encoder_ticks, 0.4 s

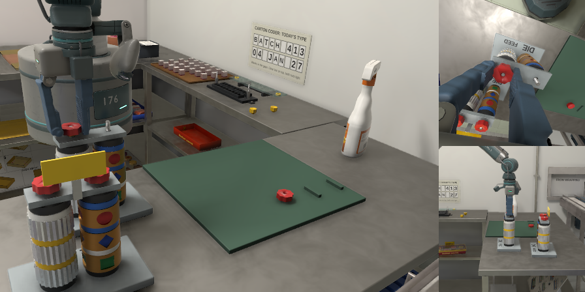R joints 40 42 86 0 51 -19, 510 -402 195, 0 0 -100, 36 93 0, 32. Torso joints 249. Camera 1083 -844 477, -48 78 -41, 83 55 7
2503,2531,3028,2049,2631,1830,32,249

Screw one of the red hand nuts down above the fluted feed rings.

2506,2549,2991,2049,2649,2485,23,249
